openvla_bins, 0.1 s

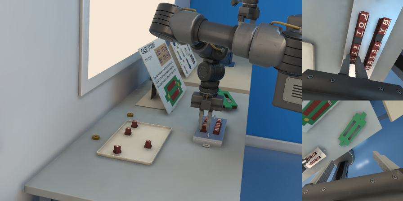R 413 -288 1710, -7 95 31, 60 -21 77, 110. L 195 94 1429, -7 95 31, 96 15 -22, 15. Camera 561, 7 -95 -31

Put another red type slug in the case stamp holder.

128 128 128 128 128 128 255 128 129 128 128 128 128 23
